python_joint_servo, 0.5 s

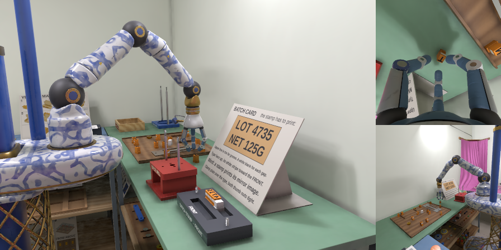R joints -21 47 -8 93 8 41 -4, 548 134 69, 0 -1 -100, 97 24 0, 34, tips 0 -25 147, 22 13 146, -21 13 146. Torso joints 578. Base. Camera 98 -1133 422, 31 93 -18, 95 -32 -3
arm.servo_j([-0.375, 0.817, -0.144, 1.627, 0.148, 0.710, -0.075])
arm.gripper.move(0.034)
arm.move_thumb(0.000, -0.025, 0.147)
arm.move_index(0.022, 0.013, 0.146)
arm.move_middle(-0.021, 0.013, 0.146)
torso.move(0.578)
base.move(0.000, 0.000, 0.000)

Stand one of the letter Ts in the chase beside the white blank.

arm.servo_j([-0.354, 0.843, -0.125, 1.620, 0.149, 0.689, -0.108])
arm.gripper.move(0.035)
arm.move_thumb(0.000, -0.026, 0.147)
arm.move_index(0.022, 0.013, 0.147)
arm.move_middle(-0.022, 0.013, 0.146)
